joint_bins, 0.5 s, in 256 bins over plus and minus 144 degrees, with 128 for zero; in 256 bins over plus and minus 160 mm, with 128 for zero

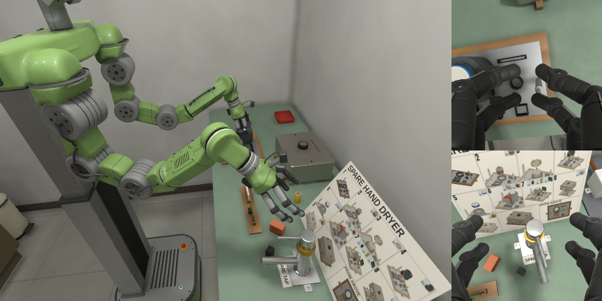R joints 20 -11 72 68 37 -101 115, 625 -370 317, 69 -15 -71, -21 -98 0, 94, tips 19 -55 147, 18 55 147, -18 55 147, -18 -55 147. L joints 5 -5 58 65 42 -124 116, 586 248 181, 31 4 -95, -19 -98 -10, 15, tips 19 16 145, 18 -14 144, -18 -14 144, -18 13 144. Torso joints 785. Base. Camera 453 -809 807, 2 82 -58, 99 -8 -8

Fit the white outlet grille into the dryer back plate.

128 128 129 127 128 128 128 191 128 128 128 128 128 128 128 128 128 128 128 128 117 128 127 129 132 123 112 55 128 138 131 128 115 133 128 113 133 128 142 133 126 128 128 128
